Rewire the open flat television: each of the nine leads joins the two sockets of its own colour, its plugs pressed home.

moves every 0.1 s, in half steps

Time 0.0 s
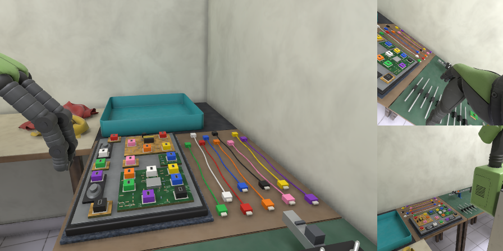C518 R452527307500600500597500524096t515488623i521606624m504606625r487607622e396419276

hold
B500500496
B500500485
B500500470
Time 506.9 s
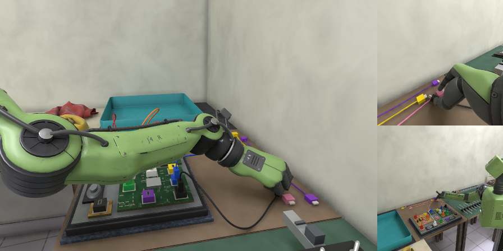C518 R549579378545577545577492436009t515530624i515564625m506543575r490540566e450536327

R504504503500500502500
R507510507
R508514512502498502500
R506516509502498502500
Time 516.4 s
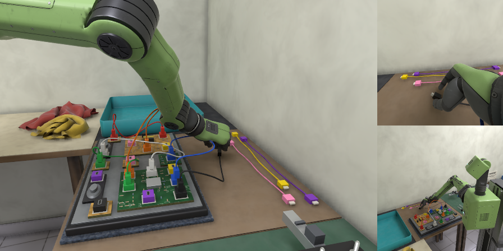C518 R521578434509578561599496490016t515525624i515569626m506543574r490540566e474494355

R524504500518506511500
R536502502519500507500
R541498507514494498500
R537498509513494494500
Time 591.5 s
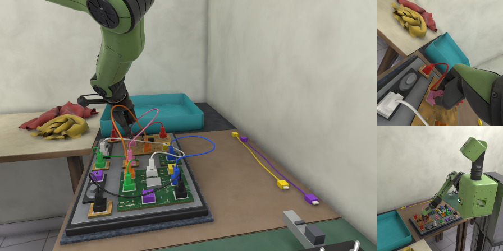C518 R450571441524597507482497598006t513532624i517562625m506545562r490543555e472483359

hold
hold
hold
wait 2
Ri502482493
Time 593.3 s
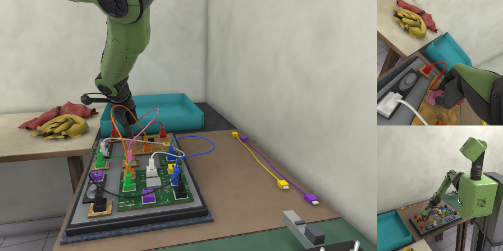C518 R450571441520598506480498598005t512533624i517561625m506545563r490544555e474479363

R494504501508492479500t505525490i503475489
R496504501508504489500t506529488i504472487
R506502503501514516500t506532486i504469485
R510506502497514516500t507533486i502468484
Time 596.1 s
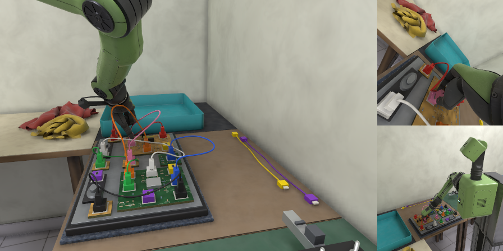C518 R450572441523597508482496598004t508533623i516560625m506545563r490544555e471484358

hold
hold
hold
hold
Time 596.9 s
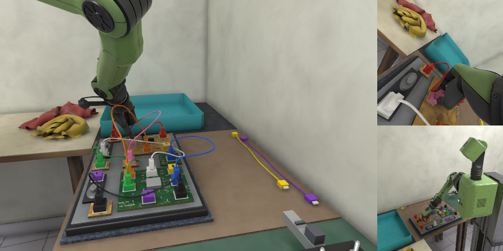C518 R450572441523597508482496598004t507533623i516560625m506545563r490544555e471484358

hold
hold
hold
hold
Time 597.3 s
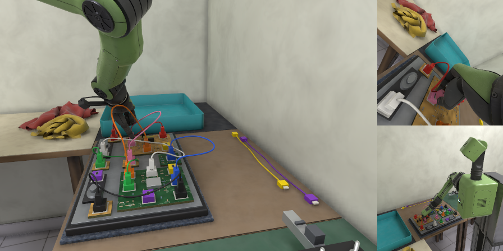C518 R450572441523597508482496598004t507533623i516560625m506545563r490544555e471484358

R502502498
hold
hold
hold
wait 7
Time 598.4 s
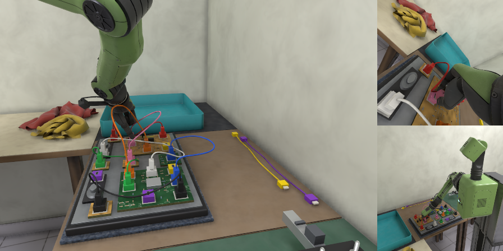C518 R450572440523597508482496598004t507533623i516560625m506545563r490544555e471484358

hold
hold
hold
hold
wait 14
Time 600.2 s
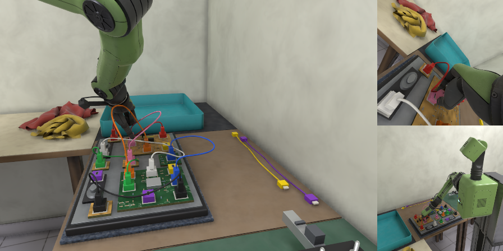C518 R450572440523597508482496598004t507533623i516560625m506545563r490544555e471484358

hold
hold
hold
hold
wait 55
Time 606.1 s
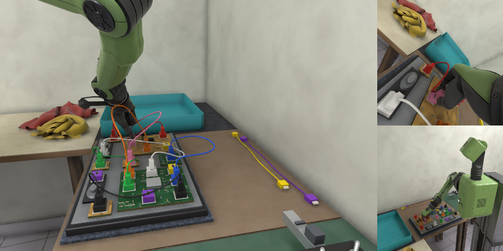C518 R450572440523597508482496598004t507533623i516560625m506545563r490544555e471484358

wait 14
R500500500t511529489i505473488
R498498502t510526491i504476490
R498496502500502500500t510523493i504479492
R498494502500504500500t508517496i502486496
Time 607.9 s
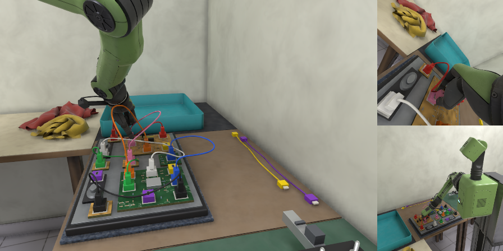C518 R450572441523597508482496598006t509531624i517559625m506545563r490544555e471484358

R498494502t507511498i500492498
R498496502r500499501
hold
R500498500m500500501
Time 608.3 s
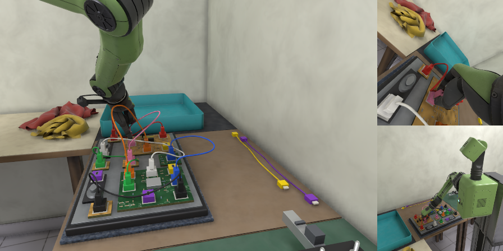C518 R450571441523597507484496599007t513531625i516561626m506545563r490543556e471484358

Rr500500501
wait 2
R500500500500500500500t502511497m500500501r500499501
hold
R500498500499504504500t503512497i501490497
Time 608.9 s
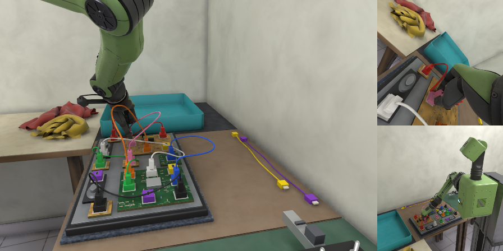C518 R450571441523597507484496599007t513531625i516561626m506545564r490542557e472484359

R502498500499506506500
R502500502499506506500r500501499
hold
R500502500500500502500
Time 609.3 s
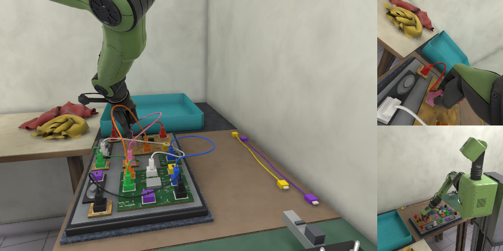C518 R450571441520598506487496599007t514530625i516561626m506545564r490543557e473482360

R500502500502500502500
R500504502
hold
R500502500500498502500
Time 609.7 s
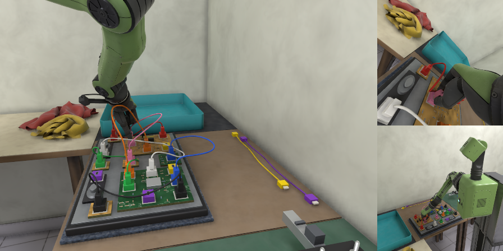C518 R450571441518598507487495599007t514530625i516561626m506545564r490543556e472483360

R502504500t502514496i501488496m500500499
R502504500500500500500t502513497i501489497
R502504500t503515496i502487496
Rt503517495i502486495
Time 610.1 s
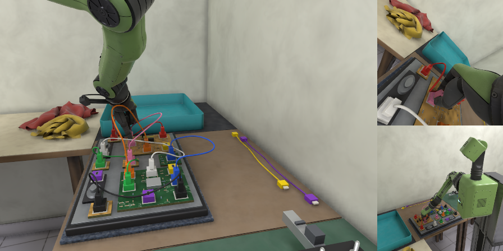C518 R450571441518598507487495599007t513530625i516561626m506545563r490543556e472482360

Rt503519495i502484495r500500499
Rt503520494i503483494
Rt503522493i503481493
Rt504522493
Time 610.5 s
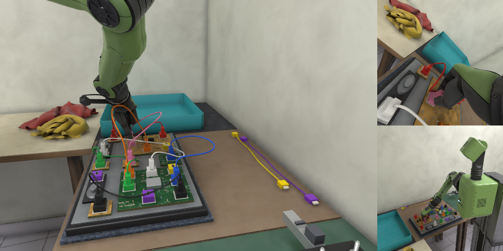C518 R450571441518598507487495599007t513531625i516560626m506545563r490543556e472482360

hold
R502502500m500501499
R502492500e500490500
R500478500e498476498
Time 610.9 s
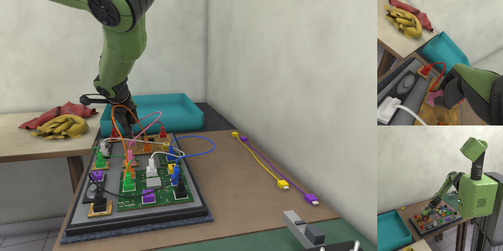C518 R450571441518598507487495599007t513531625i515560626m506545563r490543556e473482360

R500466500t503519494i503484494e498466498
R500464498t503514496i502489496e498466498
R500476498t503512497i502491497e498476498
Rm500499501
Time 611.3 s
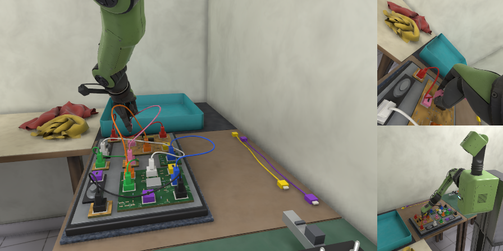C518 R450564441518598507487495599008t514531625i516561626m506546562r490543556e472475360

Rt502512497r500500501
hold
hold
hold
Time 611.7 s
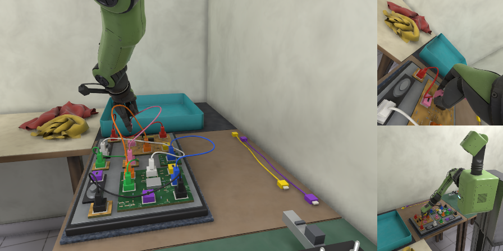C518 R451564441518598507487495599007t514531625i516561626m507545563r490543556e472475360

R499504492497498491500
R503510484497494485500
R507518483497496491500
R509522485500498502500
